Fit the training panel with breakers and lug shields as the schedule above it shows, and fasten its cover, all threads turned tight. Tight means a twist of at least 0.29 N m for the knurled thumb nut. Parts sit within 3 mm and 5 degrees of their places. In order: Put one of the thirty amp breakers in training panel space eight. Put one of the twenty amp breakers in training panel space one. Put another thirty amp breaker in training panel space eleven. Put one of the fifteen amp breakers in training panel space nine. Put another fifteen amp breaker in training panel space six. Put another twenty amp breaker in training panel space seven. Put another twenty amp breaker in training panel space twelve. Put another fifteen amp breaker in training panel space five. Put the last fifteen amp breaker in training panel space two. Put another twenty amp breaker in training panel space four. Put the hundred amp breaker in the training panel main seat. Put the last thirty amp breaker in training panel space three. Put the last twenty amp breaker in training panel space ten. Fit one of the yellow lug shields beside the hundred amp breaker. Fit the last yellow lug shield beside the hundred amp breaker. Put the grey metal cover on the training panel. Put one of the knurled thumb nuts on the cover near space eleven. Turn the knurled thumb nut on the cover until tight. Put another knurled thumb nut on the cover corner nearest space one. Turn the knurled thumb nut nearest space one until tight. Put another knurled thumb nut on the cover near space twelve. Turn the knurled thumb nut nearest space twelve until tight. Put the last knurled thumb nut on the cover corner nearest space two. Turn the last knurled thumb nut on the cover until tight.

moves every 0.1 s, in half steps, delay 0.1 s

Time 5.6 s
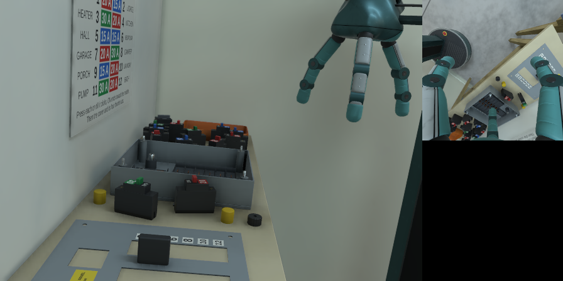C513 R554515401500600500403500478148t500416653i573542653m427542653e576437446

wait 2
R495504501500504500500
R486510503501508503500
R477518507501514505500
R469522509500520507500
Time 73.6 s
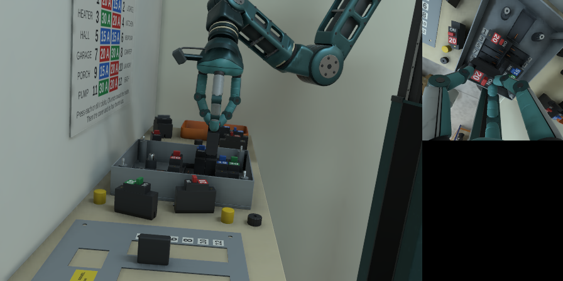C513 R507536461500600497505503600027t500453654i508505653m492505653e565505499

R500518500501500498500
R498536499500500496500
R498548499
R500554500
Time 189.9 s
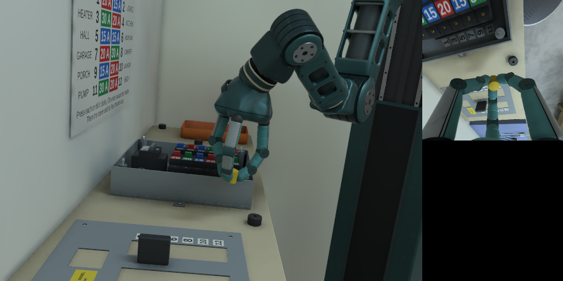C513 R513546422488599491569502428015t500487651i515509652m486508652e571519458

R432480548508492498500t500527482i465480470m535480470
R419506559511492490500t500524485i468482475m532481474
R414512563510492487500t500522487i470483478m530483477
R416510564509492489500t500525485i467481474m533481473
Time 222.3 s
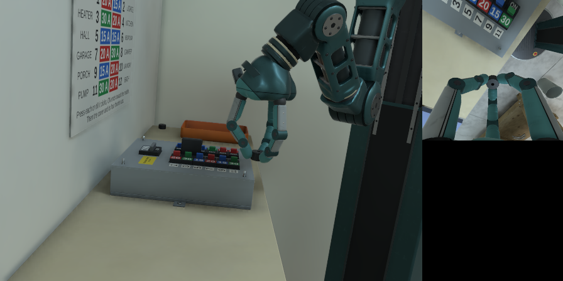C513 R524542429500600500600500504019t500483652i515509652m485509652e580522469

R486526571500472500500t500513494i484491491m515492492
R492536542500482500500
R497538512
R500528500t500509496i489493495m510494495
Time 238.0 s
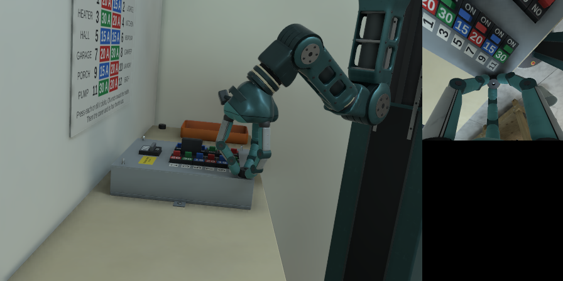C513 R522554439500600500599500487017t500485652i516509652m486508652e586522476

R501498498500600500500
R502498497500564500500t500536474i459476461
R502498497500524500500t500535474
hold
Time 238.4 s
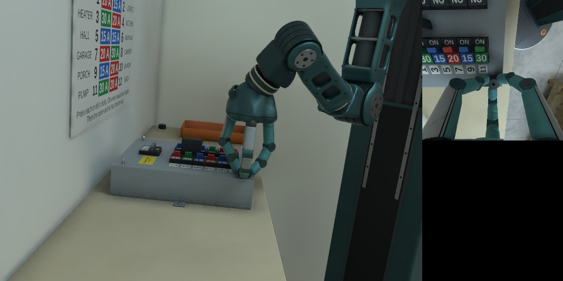C513 R522554439500600500582500443017t500485651i515509652m486508652e581522471

hold
Rt500520489i476486484m525486483
Rt500501500i499500500m501500500
Rt500499500i501500500m499500500
Rt500499500i501500500m499501500
Rt500499499i501500499m499501499
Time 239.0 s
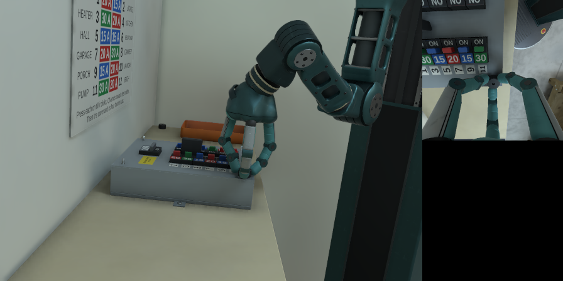C513 R522554439500600500582500443022t500482653i518510653m484509652e581522471

Rt500499499i501501499m498501499
Rt500495499i504503500m495503500
Rt500494500i505503500
Rt500494500i503502500
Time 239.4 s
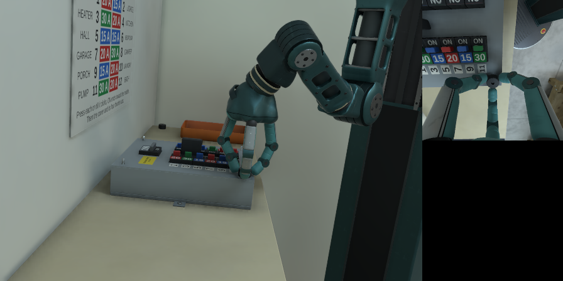C513 R522554439500600500582500443031t500477652i521512652m480512652e581522471

Rt500498500i501500500
hold
hold
R500500500500456500500
R505500503500420500500
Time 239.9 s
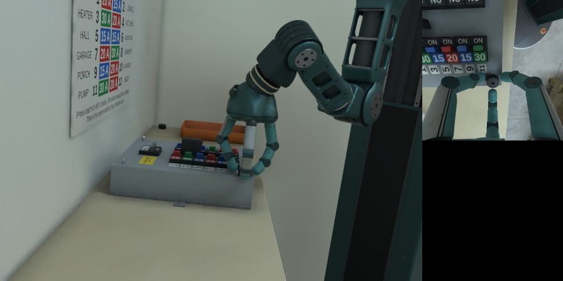C513 R522554439500600500584500446034t500475652i522513652m479512652e582522472

R522498525500440500500
R532498540
R503500523
R461500495
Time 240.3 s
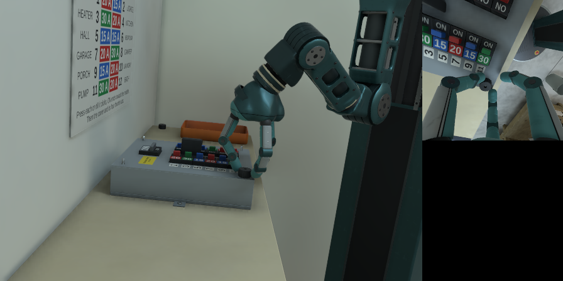C513 R527554444500600500598500479034t500475652i522513652m479512652e590522479

R440500480500500500500
R435500476t500500501
R473502470m506496499
R521500464m503498500
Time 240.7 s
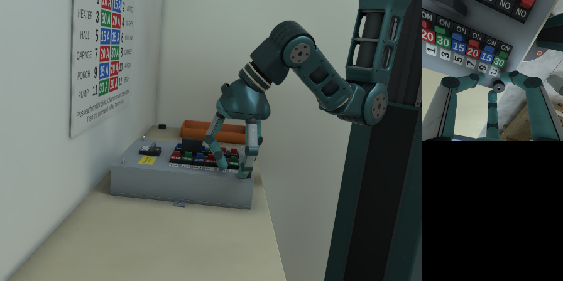C513 R516554440500600500598500479035t500475652i522513652m477513652e582522472

R550498460m501500500
R556500457i496498500
R528500489i491495498
R497502533500494500500i495497499
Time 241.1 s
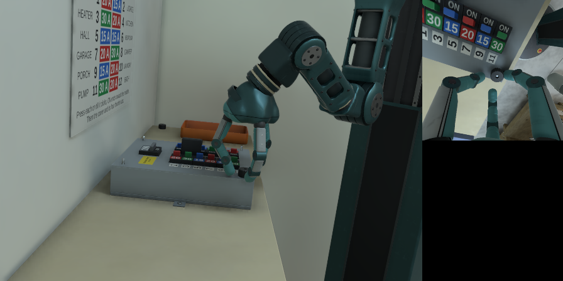C513 R524554433500600500598500479035t500475653i524514653m479512652e584522473

R485502540501458498500i499499500
R491500523500426500500
R499498506499442502500
hold
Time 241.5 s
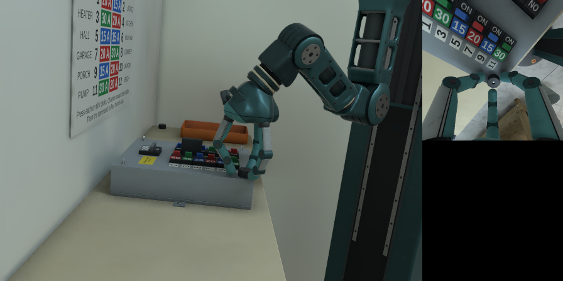C513 R522554439500600500599500513033t500475653i521512653m479512652e589522478

hold
hold
hold
R498500503
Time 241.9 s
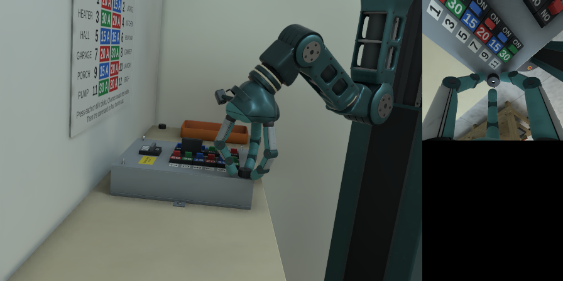C513 R522554438499600500598501518033t500475653i521512653m479512652e589522478

R500500504
R499500502
R500500500
hold
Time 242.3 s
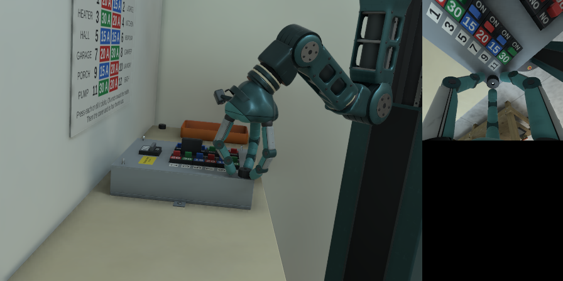C513 R522554439499600500598501517033t500475653i521512653m479512652e589522478

R499500502
hold
Rt500506500i495497500m504498500
hold
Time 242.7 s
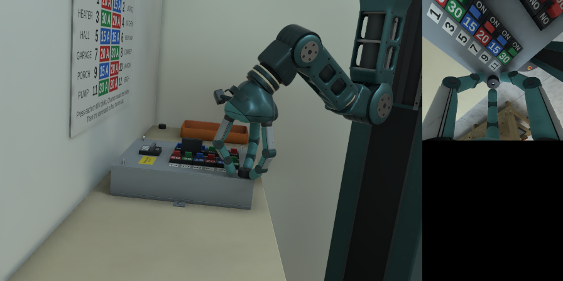C513 R522554439499600500598501517033t500475653i521512653m479512652e589522478

Rt500506500i495497500m504498500
Rt500506500i495497500m504497500
Rt500506500i499499499m504497500
Rt500502500i497499499m501499500
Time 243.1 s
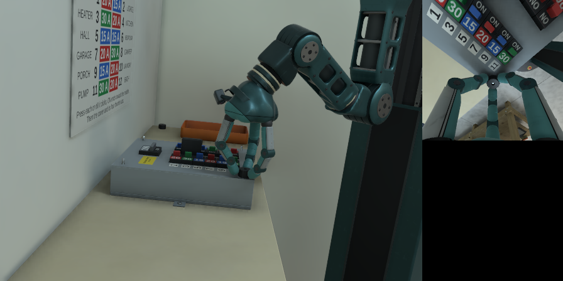C513 R522554439499600500598501517021t500483653i517510654m483510653e589522478

Rt500515492i480488488m519489489
Rt500525483i467481475m532482476
R500500500500522500500t500527482i465480472m534481473
R501500498498564499500t500527482i465480471m535480471
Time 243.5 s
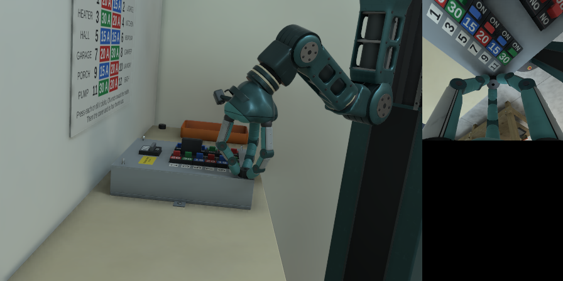C513 R522554440500600500599500511017t500485652i515508652m484509652e589522478

R501498498500594500500i466481473m535480472
R501498498500606500500i465480472
R499498497500584500500t500530479i462478467m538478466
R499498497500542500500t500533476i459477462m541477461
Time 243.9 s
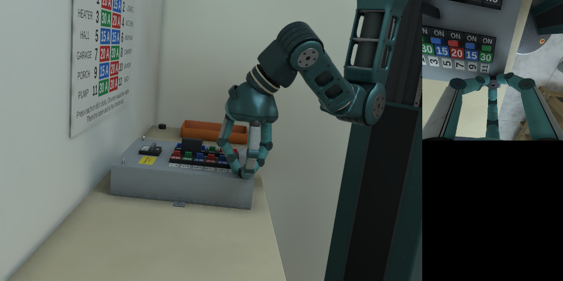C513 R522554440500600500585500447017t500486651i515508652m484509652e582522472

Rt500534475i458476459m542476459
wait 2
Rt500519489i475486483m525486483
Rt500499500i499500500m501500500
Ri501500500m499500500
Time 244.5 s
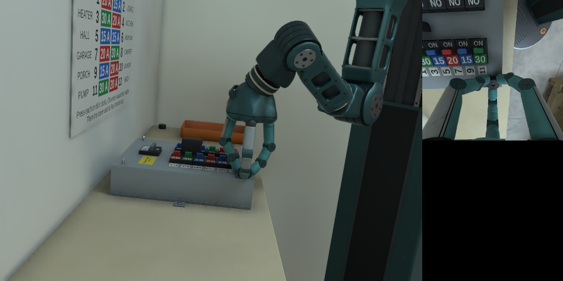C513 R522554440500600500582500442017t500485652i515508652m484509652e581522471

Rt500499500i501500500m499501500
Rt500499499i500500499m499501499
Rt500498499i501501499m498501499
Rt500493500i504502499m495503500
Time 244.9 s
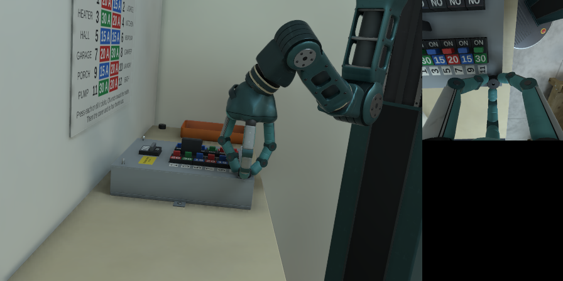C513 R522554439500600500582500443023t500482651i518510652m482511652e581522471

Ri505503500m496502501
Rm498501501
Ri502501500
hold
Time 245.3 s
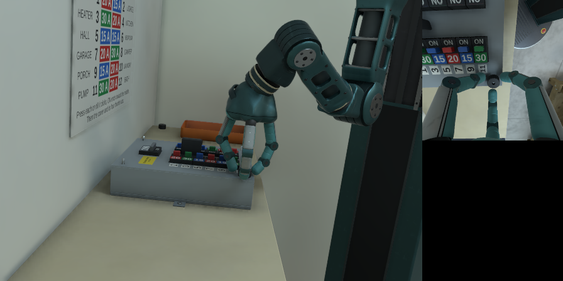C513 R522554439500600500582500443033t500476652i522512652m478512653e581522471

Ri499500500
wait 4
R502500497
hold
hold
hold
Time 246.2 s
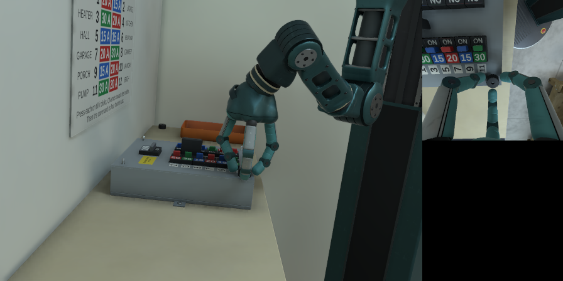C513 R522554439500600500582500443033t500476652i522512652m478512653e581522471

R500500500500456500500
R500500500500412500500
R502500501500396500500
R502498501499404502500
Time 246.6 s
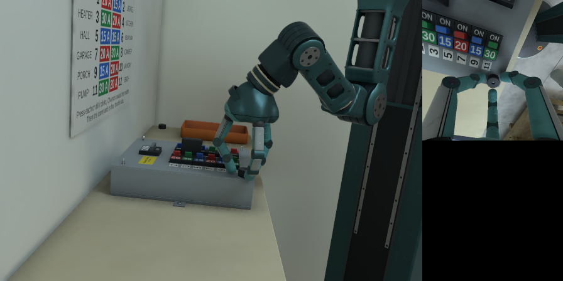C513 R522554439501600500600499490033t500476652i522512652m478512653e586522476

R499498502499440502500
R498500499499478502500
hold
R500500500500500500500
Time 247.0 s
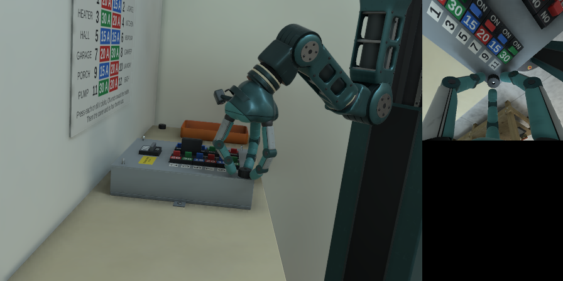C513 R522554439500600500598501518033t500476652i522512652m478512653e589522478

hold
hold
Rt500502501i498499501m503498500
Rt500504501i496498501m505497500
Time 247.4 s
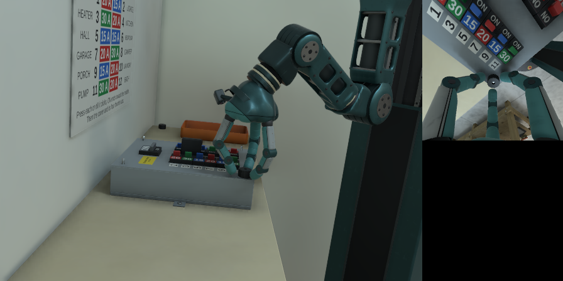C513 R522554439500600500598501518032t500476652i521512652m479512653e589522478

Rt500504500i496498500
Rt500506500i494497500m505497500
Rt500506500i498499500m505497500
Rt500505500i499499499m505497500
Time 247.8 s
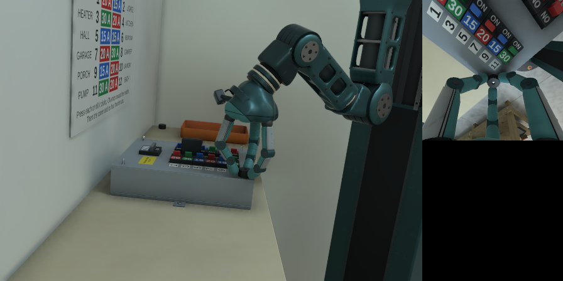C513 R522554439500600500598500517022t500482653i518511654m484509653e589522478

Rt500507497i489494495m509495495
Rt500520488i471484481m526485481
R500502500500506500500t500528482i463479472m534481472
R500500500500544500500t500526483i465480473
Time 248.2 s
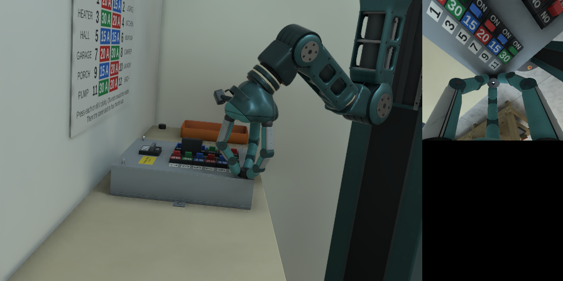C513 R522554439500600500599500516018t500484652i516509652m486508652e589522478

R501500498501582498500t500527482i464479471m535480471
R501500498500602500500t500531479i461478466m538478466
R500498500500598500500t500534475i458476461m540477461
R499498502500564500500t500536473i458476459m540477459
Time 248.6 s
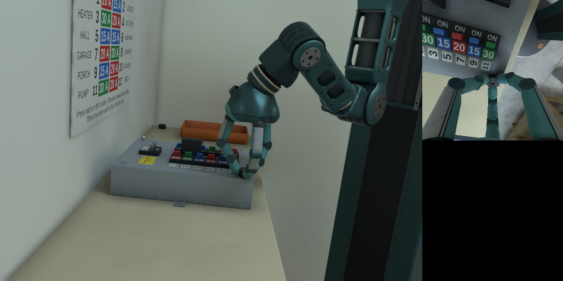C513 R522554439500600500588500452017t500483652i515509652m487507652e582522472

R499498502
Rt500535474m540477460
R503498502500502500500
hold
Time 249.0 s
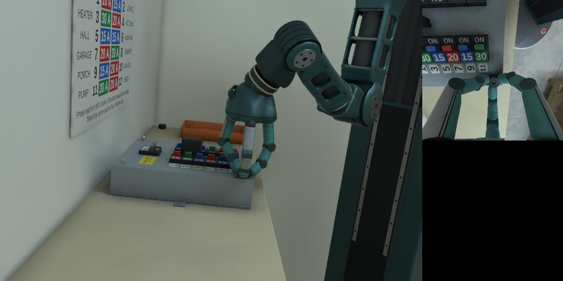C513 R522554439500600500582500443016t500485651i517510652m488507651e581522471

hold
Rt500527483i464479472m532482473
Rt500510495i486492493m512493493
Rt500499500i500500501m500500501
R503498502t500499500i501500500m499500500
Rt500499500i501501500m499500500
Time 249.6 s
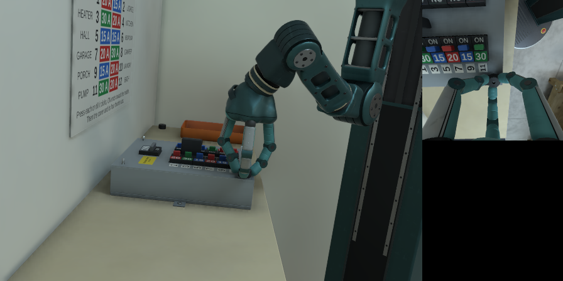C513 R522554439500600500582500443020t500483652i518510653m486508652e581522471

Rt500499499i501501499m499500499
Rt500496499i504502499m495503499
Rt500494500m494504499
Rt500494501i502501500m494504500
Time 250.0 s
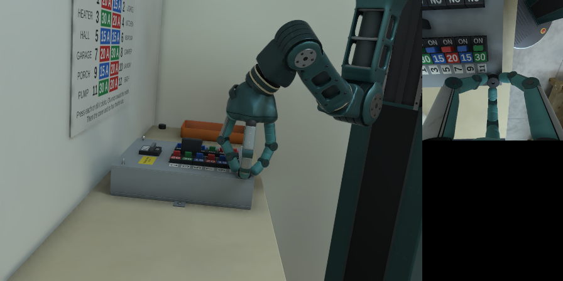C513 R522554439500600500582500443029t500478651i521512652m482511651e581522471

Rt500497501m497502501
Rt500499501
hold
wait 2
R500500500500456500500
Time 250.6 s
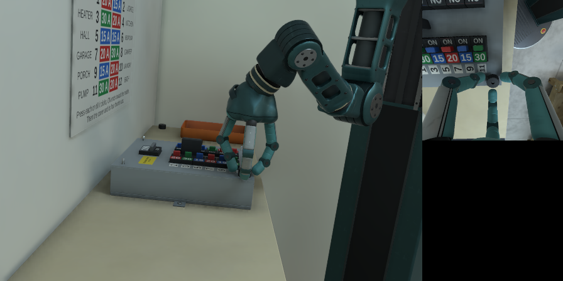C513 R522554439500600500582500443034t500475652i521512652m478513652e581522471

R500500500500412500500
R502500501500396500500
R502500501499404502500
R500498500499440502500
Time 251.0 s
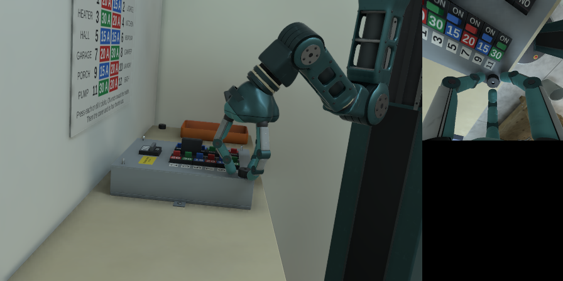C513 R523554439500600500600500508033t500475652i521512652m478513652e588522477

R498498499499478502500
hold
R500502500
Rt500503500i498499500m502499500
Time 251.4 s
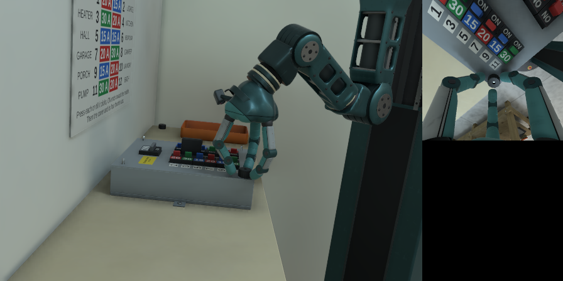C513 R522554439499600500598501518033t500475652i521512652m478513652e589522478

Rt500505500i496498500m504498500
Rt500505500m504498500
Rt500505500i496498500m504498500
R500500500t500505500i496498500m504498500
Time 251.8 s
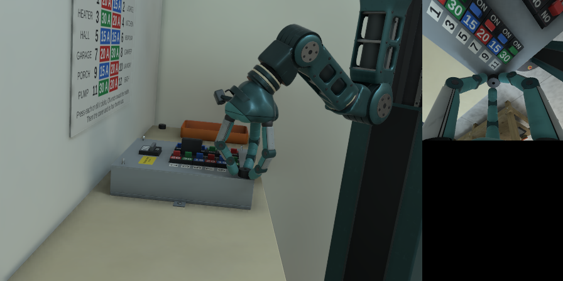C513 R522554439499600500598501517024t500481652i518511653m482510652e589522478

Rt500505500i500500499m504498500
Rt500501500i501500500m504497500
Rt500507497i490494496m509495496
Rt500519489i475485485m522487485
Rt500528483i465480474m532482474
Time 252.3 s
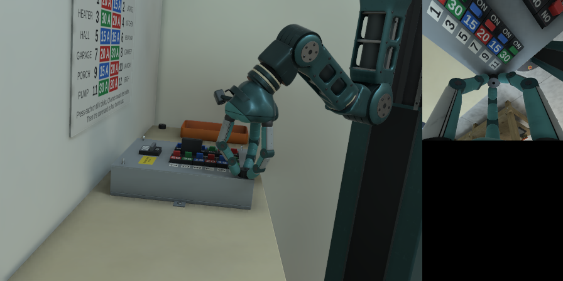C513 R522554439500600500598501517018t500484652i517510652m486508652e589522478

R500500500500506500500t500527483
R502498501501542498500t500529481i463478470m534480471
R502498501501582498500i463479470m533481472
R502498501500602500500t500527482i465479472m532482474
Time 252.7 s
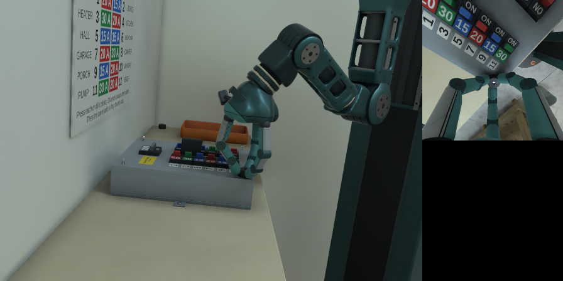C513 R522554439500600500599500488016t500485651i517510652m487507651e586522476

R503498502500602500500t500530479i461477466m535480469
R504498500500566500500t500533477i458475461m538479465
R504498500500526500500t500534475i456474458m539478462
R504498500500508500500i457475459m539478462
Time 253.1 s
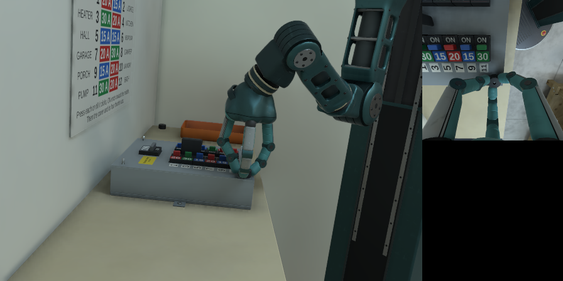C513 R522554439500600500583500445016t500486651i517510652m487507651e581522471

Rm539478462
Rt500526483i464479472m532482474
Rt500510495i486492493m512493493
R505498499500506500500t500499500i500500501m500500501
Rt500499500i501500500m499501500
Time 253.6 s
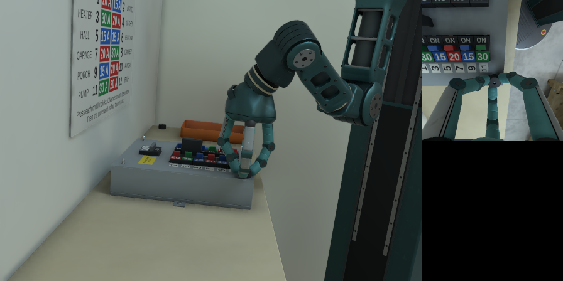C513 R522554439500600500583500444019t500485652i519511653m487508651e581522471

Rt500499500m498501500
Rt500499499i501500499m498501499
R503500502t500495499i503502499m495503500
Rt500494500i504502500m494503501
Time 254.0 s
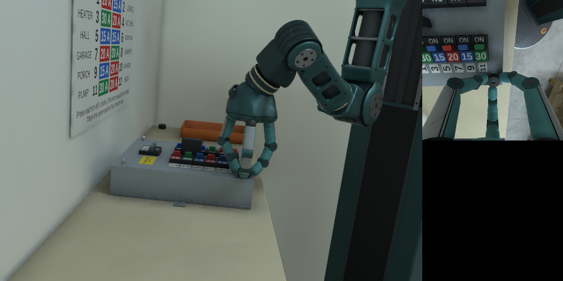C513 R522554439500600500582500443025t500480652i521512652m484509651e581522471

Rt500494500i502501500m495503501
Rt500497501i499500500m497502501
hold
hold
R500474500
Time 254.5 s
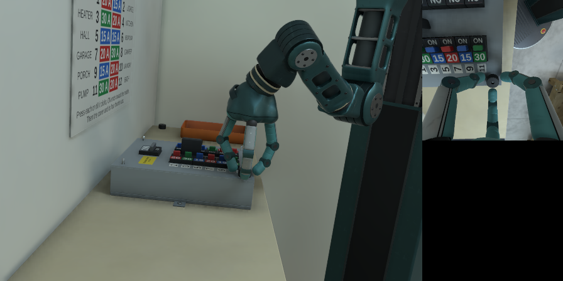C513 R522554439500600500582500443033t500475652i522513652m479512652e581522471

R499448506
R486446531
R472458563500502500500
R462476587500504500500
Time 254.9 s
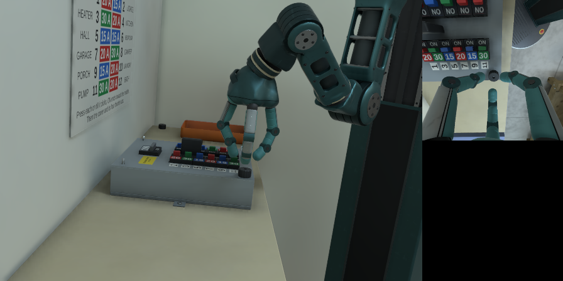C513 R520545443500600500582500443033t500475652i521512652m479512652e578522470

R459492601
R457500604502504501500
R457500604502504501500
R455500603502504501500
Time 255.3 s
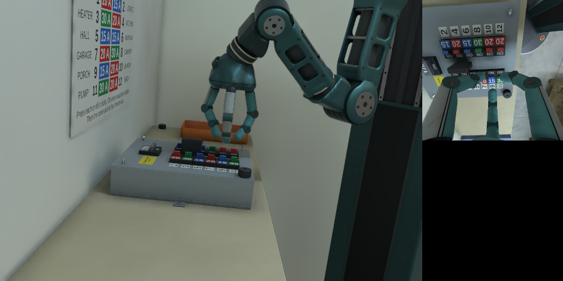C513 R511543465500600499580500440033t500475652i521512652m479512652e577522473

R455500603502504501500
R455500603502504501500
R455500603502504501500
R457500604502504501500
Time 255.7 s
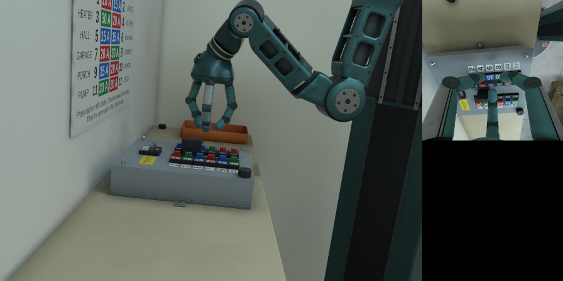C513 R502543487500600500578500438033t500475652i521512652m479512652e570521477

R457500604502504501500
R455500603
R455500603500504500500
R457506600500504500500
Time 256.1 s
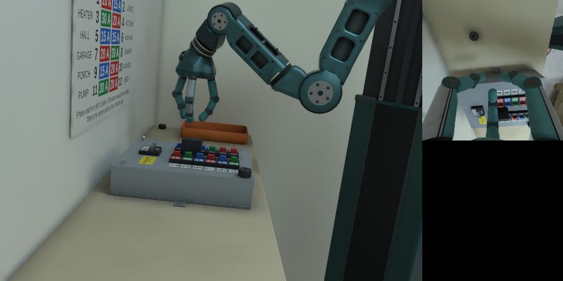C513 R492543510500600500577500436033t500475652i521512652m479512652e559517485

R460516595502504501500
R475552562502504501500
R490586524502504501500
R499586502
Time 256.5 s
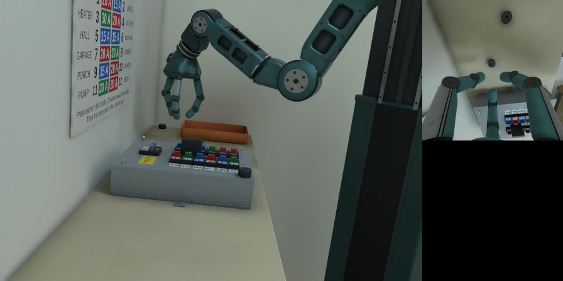C513 R485551527501600499575499434033t500475652i521512652m479512652e555515490

R500562496502502501500
R500534496501502503500
R501516498
hold
